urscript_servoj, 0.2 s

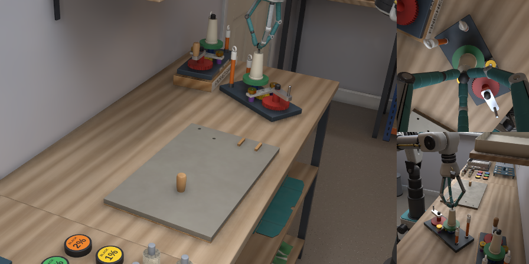R joints 107 69 -93 54 -89 93 -15, 587 -617 190, 12 1 -99, -99 0 -12, 12, tips 0 -11 199, 11 7 199, -11 7 199. Torso joints 318. Base. Camera 60 949 746, 37 -80 -47, -89 -44 6
servoj([1.8612, 1.2046, -1.6317, 0.9354, -1.5613, 1.6236, -0.2702])
rq_move(237)
set_thumb([0.000, -0.011, 0.199])
set_index([0.011, 0.007, 0.199])
set_middle([-0.011, 0.007, 0.199])
set_torso([0.318])
set_base([0.000, 0.000, 0.0000])

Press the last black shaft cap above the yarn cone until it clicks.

servoj([1.8599, 1.2060, -1.6317, 0.9369, -1.5614, 1.6217, -0.2692])
rq_move(255)
set_thumb([0.000, -0.001, 0.196])
set_index([-0.003, -0.002, 0.193])
set_middle([0.003, -0.001, 0.193])
set_base([0.000, 0.000, 0.0002])
